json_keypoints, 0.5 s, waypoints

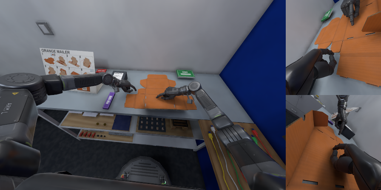R 550 -118 839, 7 31 -95, 21 93 32, 0, tips 33 78 95, 29 110 121, 5 40 64, -10 37 59, -22 38 54. L 569 166 867, 5 -6 -100, -65 76 -8, 0, tips 33 -78 95, 29 -110 121, 6 -40 64, -10 -38 59, -22 -38 55. Base. Head 5 47. Camera 82 8 1405, 66 6 -75, 9 -100 0
{"right": {"points": [541.5, -155.6, 953.1, 547.7, -127.7, 836.1, 551.9, -109.2, 842.5], "thumb": [32.5, 78.0, 94.9], "index": [29.1, 109.6, 121.4], "middle": [5.5, 40.2, 64.3], "ring": [-10.0, 37.5, 58.6], "little": [-22.3, 37.6, 54.3]}, "left": {"points": [562.6, 173.2, 986.4, 562.2, 173.8, 866.0, 575.2, 158.6, 867.6], "thumb": [32.6, -77.7, 94.7], "index": [29.1, -110.0, 121.5], "middle": [5.6, -39.8, 63.6], "ring": [-9.6, -38.0, 58.8], "little": [-22.1, -37.7, 54.5]}, "base": [0.0, 0.0, 0.000], "head": [0.085, 0.821]}

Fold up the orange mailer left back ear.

{"right": {"points": [538.4, -153.5, 938.5, 542.9, -132.8, 820.0, 546.9, -113.9, 825.2], "thumb": [32.3, 77.4, 95.7], "index": [27.1, 82.5, 126.4], "middle": [5.5, 40.2, 64.4], "ring": [-10.1, 37.7, 58.8], "little": [-22.0, 37.8, 54.5]}, "left": {"points": [561.8, 169.8, 972.8, 561.4, 170.5, 852.4, 574.3, 155.3, 853.9], "thumb": [33.5, -78.4, 94.2], "index": [28.8, -110.4, 121.0], "middle": [5.6, -40.0, 64.0], "ring": [-9.5, -37.5, 59.2], "little": [-21.8, -37.9, 54.9]}, "head": [0.083, 0.821]}
